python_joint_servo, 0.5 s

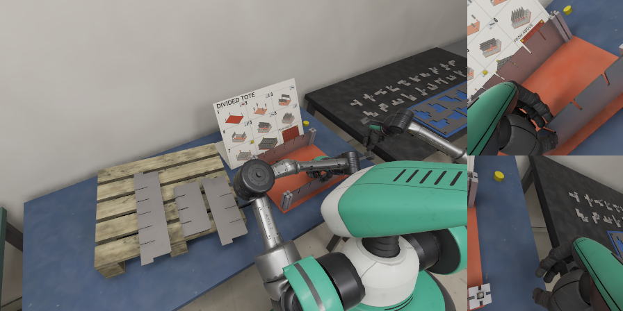R joints 140 87 -98 124 -107 96 -114, 487 -374 142, -6 3 -100, 84 -54 -7, 13, tips 15 33 124, 23 61 126, 6 61 125, -10 40 66, -22 39 59. L joints 132 3 -96 105 75 -86 103, 458 -137 87, -1 -1 -100, -100 1 1, 15, tips 15 -32 125, 21 -61 125, 4 -62 125, -12 -63 121, -27 -64 109. Torso joints 103. Base. Camera 9 408 858, 64 -26 -72, -38 -93 -1
right.servo_j([2.441, 1.513, -1.716, 2.166, -1.873, 1.669, -1.995])
right.gripper.move(0.013)
right.move_thumb(0.015, 0.033, 0.124)
right.move_index(0.023, 0.061, 0.126)
right.move_middle(0.006, 0.061, 0.125)
right.move_ring(-0.010, 0.040, 0.066)
right.move_little(-0.022, 0.039, 0.059)
left.servo_j([2.307, 0.055, -1.682, 1.826, 1.305, -1.495, 1.791])
left.gripper.move(0.015)
left.move_thumb(0.015, -0.032, 0.125)
left.move_index(0.021, -0.061, 0.125)
left.move_middle(0.004, -0.062, 0.125)
left.move_ring(-0.012, -0.063, 0.121)
left.move_little(-0.027, -0.064, 0.109)
torso.move(0.103)
base.move(0.000, 0.000, 0.000)

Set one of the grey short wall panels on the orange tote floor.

right.servo_j([2.440, 1.513, -1.717, 2.167, -1.874, 1.667, -1.994])
right.gripper.move(0.014)
right.move_index(0.024, 0.061, 0.126)
right.move_middle(0.006, 0.062, 0.125)
right.move_ring(-0.010, 0.040, 0.067)
right.move_little(-0.021, 0.039, 0.059)
left.servo_j([2.394, 0.071, -1.565, 1.753, 1.421, -1.575, 1.677])
left.gripper.move(0.017)
left.move_thumb(0.015, -0.030, 0.125)
left.move_index(0.021, -0.063, 0.125)
left.move_middle(0.004, -0.063, 0.125)
left.move_ring(-0.012, -0.064, 0.121)
left.move_little(-0.027, -0.066, 0.109)
base.move(0.000, 0.000, -0.001)
